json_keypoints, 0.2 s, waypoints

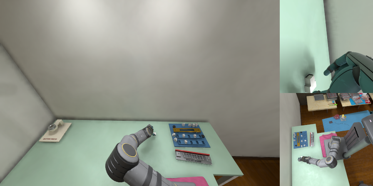R 511 68 838, 11 -56 -82, 98 19 0, 24, tips 12 14 104, 12 65 105, 5 36 62. Base. Camera 27 163 1576, 81 3 -58, 3 -100 0
{"arm": {"points": [497.6, 135.4, 936.2, 489.2, 63.7, 837.9, 532.0, 72.0, 837.8], "thumb": [12.3, 14.4, 104.3], "index": [12.1, 64.8, 105.5], "middle": [5.3, 36.4, 61.9]}, "base": [0.0, 0.0, 0.000]}

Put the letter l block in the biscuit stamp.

{"arm": {"points": [511.4, 137.7, 935.8, 490.0, 68.6, 837.6, 533.9, 69.0, 837.6], "thumb": [12.4, 14.1, 104.3], "index": [12.1, 64.1, 105.4], "middle": [5.3, 36.7, 61.4]}, "base": [0.2, -0.1, 0.000]}
